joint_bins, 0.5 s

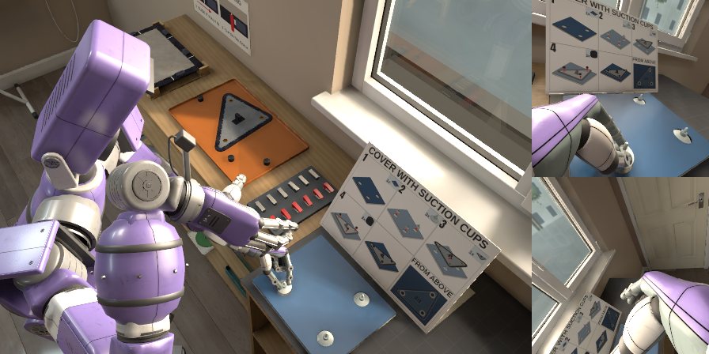R joints 126 50 -44 122 -99 108 -46, 438 -141 568, 45 67 -59, 68 -68 -25, 96, tips 15 -12 123, 21 106 124, 4 106 125, -13 107 122. L joints 30 21 -44 110 -11 -51 100, 480 -12 43, 32 -66 -68, -90 -44 -1, 3, tips 16 -34 125, 16 -58 126, 7 -45 64, -10 -43 56. Torso joints 465. Base. Camera 448 -602 1195, -1 64 -77, 100 0 -1

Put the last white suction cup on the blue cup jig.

128 128 128 128 128 128 128 255 128 128 128 128 128 128 128 128 128 128 128 128 126 126 128 121 124 135 129 0 128 129 128 128 126 128 128 128 128 128 128 128 128 128 128 128
